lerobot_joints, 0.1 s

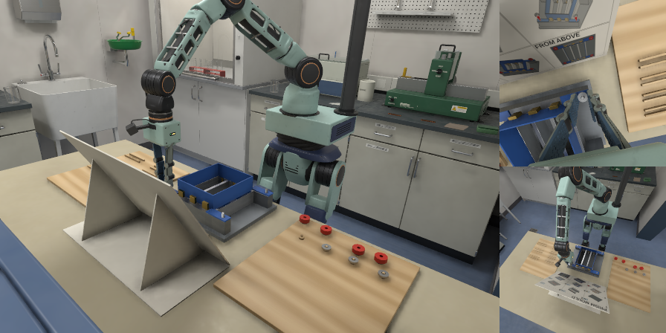R joints 32 49 29 91 -30 48 9, 568 -116 85, 1 -1 -100, -1 -100 1, 22. Torso joints 438. Base. Camera 1103 628 521, -72 -57 -40, -63 77 3
{"j1.pos": 31.6, "j2.pos": 48.8, "j3.pos": 28.5, "j4.pos": 90.7, "j5.pos": -29.6, "j6.pos": 47.8, "j7.pos": 9.5, "grip.pos": 16, "t1.pos": 437.6, "forward.pos": 0.0, "left.pos": 0.0, "turn_left.pos": 0.0}

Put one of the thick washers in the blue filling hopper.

{"j1.pos": 31.3, "j2.pos": 49.2, "j3.pos": 28.2, "j4.pos": 90.8, "j5.pos": -29.8, "j6.pos": 47.2, "j7.pos": 9.7, "grip.pos": 0, "t1.pos": 437.6, "forward.pos": 0.0, "left.pos": -0.1, "turn_left.pos": 0.0}
